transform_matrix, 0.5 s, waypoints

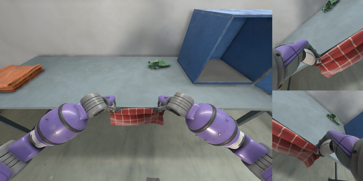R 466 -142 849, 0 0 -100, 100 0 0, 0, tips 15 43 124, 21 52 126, 3 48 126, -12 47 122. L 466 134 850, 0 0 -100, -100 0 0, 0, tips 17 -43 124, 21 -54 127, 4 -46 125, -13 -47 122. Base. Head 0 45. Camera 165 0 1306, 71 0 -70, 0 -100 0
right matrix: -0.002 1.000 0.002 0.466 1.000 0.002 -0.003 -0.142 -0.003 0.002 -1.000 0.849; gripper: 0.000; thumb: 0.015 0.043 0.124; index: 0.021 0.052 0.126; middle: 0.003 0.048 0.126; ring: -0.012 0.047 0.122
left matrix: 0.002 -1.000 0.005 0.466 -1.000 -0.002 -0.005 0.134 0.005 -0.005 -1.000 0.850; gripper: 0.000; thumb: 0.017 -0.043 0.124; index: 0.021 -0.054 0.127; middle: 0.004 -0.046 0.125; ring: -0.013 -0.047 0.122
base: 0.000 0.000 0.000
head: -0.001 0.783

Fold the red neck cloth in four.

right matrix: -0.001 1.000 -0.003 0.470 1.000 0.001 -0.002 -0.142 -0.002 -0.003 -1.000 0.847; thumb: 0.022 0.086 0.097; index: 0.019 0.026 0.112; middle: 0.006 0.033 0.117
left matrix: 0.002 -1.000 -0.001 0.470 -1.000 -0.002 -0.004 0.134 0.004 0.001 -1.000 0.848; thumb: 0.021 -0.085 0.098; index: 0.018 -0.024 0.111; middle: 0.006 -0.034 0.117
base: 0.111 0.000 -0.002
head: -0.001 0.785
